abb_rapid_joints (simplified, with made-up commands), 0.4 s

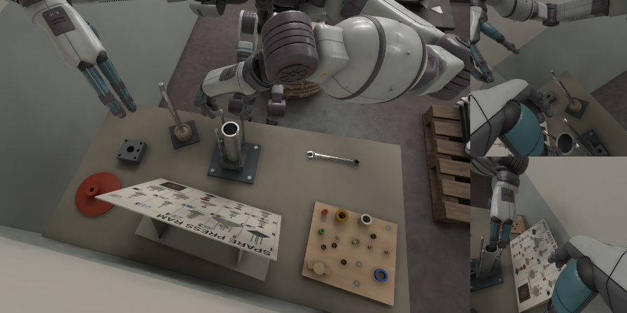R joints 144 61 -72 105 104 -84 9, 680 -254 395, 0 0 -100, 76 65 0, 119, tips 21 -14 152, 34 129 154, 9 130 154. L joints 130 37 -69 104 115 -76 -23, 643 -19 288, 1 -3 -100, 6 100 -3, 56, tips 21 -20 153, 34 -97 155, 9 -96 154. Torso joints 286. Base. Camera 999 88 789, -42 -13 -90, -16 98 -6
T_ROB_R: MoveAbsJ [144.1,61.2,-71.6,104.9,103.8,-83.6,8.6], v10, fine, tool0;
T_ROB_R: g_MoveTo 119.0;
T_ROB_R: Set_thumb [21.4,-13.6,151.9];
T_ROB_R: Set_index [33.9,129.2,153.9];
T_ROB_R: Set_middle [8.9,130.2,154.5];
T_ROB_L: MoveAbsJ [130.5,37.0,-69.2,104.4,114.6,-75.8,-22.8], v10, fine, tool0;
T_ROB_L: g_MoveTo 56.1;
T_ROB_L: Set_thumb [21.5,-20.0,153.1];
T_ROB_L: Set_index [33.7,-96.5,154.5];
T_ROB_L: Set_middle [8.7,-96.5,154.4];
Set_torso [285.9];
Set_base [0.0,0.0,0.0];

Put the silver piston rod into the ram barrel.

T_ROB_R: MoveAbsJ [142.4,63.8,-70.4,109.6,105.7,-81.8,6.7], v80, fine, tool0;
T_ROB_R: g_MoveTo 94.3;
T_ROB_R: Set_thumb [21.6,1.6,153.1];
T_ROB_R: Set_index [33.4,114.0,154.4];
T_ROB_R: Set_middle [8.8,113.8,154.4];
T_ROB_L: MoveAbsJ [132.3,43.2,-68.9,105.3,113.4,-76.2,-17.7], v150, fine, tool0;
T_ROB_L: Set_thumb [21.4,-20.1,153.1];
T_ROB_L: Set_index [33.5,-96.8,154.5];
T_ROB_L: Set_middle [8.7,-96.7,154.3];
Set_torso [284.3];
